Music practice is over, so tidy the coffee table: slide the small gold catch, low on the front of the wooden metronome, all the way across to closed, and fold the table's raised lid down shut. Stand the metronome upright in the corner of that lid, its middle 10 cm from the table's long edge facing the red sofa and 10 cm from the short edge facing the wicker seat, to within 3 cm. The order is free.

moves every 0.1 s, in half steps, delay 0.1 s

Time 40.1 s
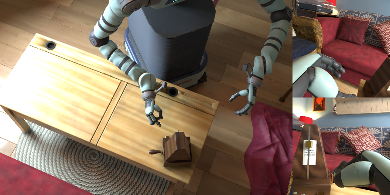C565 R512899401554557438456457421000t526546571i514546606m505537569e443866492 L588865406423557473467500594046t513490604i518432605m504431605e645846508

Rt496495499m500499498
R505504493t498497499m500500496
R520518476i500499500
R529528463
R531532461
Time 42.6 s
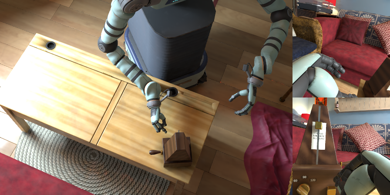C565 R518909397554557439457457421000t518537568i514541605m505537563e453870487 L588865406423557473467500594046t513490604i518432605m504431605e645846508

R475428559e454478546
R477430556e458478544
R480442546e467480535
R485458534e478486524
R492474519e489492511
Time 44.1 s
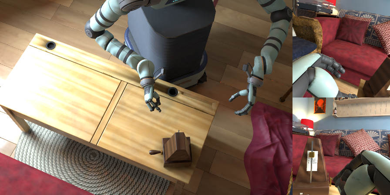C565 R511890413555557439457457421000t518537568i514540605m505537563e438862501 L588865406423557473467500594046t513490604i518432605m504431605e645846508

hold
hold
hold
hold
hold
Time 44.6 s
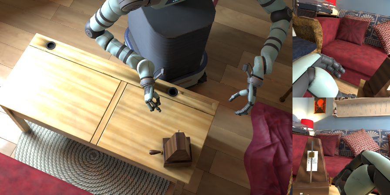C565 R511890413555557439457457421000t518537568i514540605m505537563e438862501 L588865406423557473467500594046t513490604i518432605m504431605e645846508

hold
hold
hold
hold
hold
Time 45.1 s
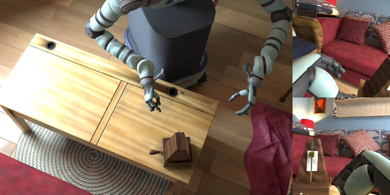C565 R511890413555557439457457421000t518537568i514540605m505537563e438862501 L588865406423557473467500594046t513490604i518432605m504431605e645846508

done
